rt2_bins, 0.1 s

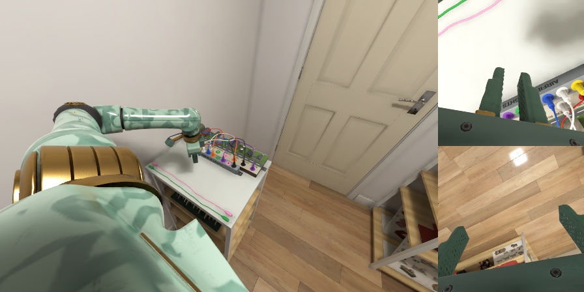R 294 -398 421, 0 0 -100, 0 100 0, 110. L 324 502 116, 4 6 -100, 45 89 7, 18. Base. Head 50 42. Camera 95 64 621, 48 57 -67, 77 -64 0

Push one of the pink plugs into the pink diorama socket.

0 128 128 128 128 128 128 0 119 139 126 138 140 112 213 128 128 128 128 128
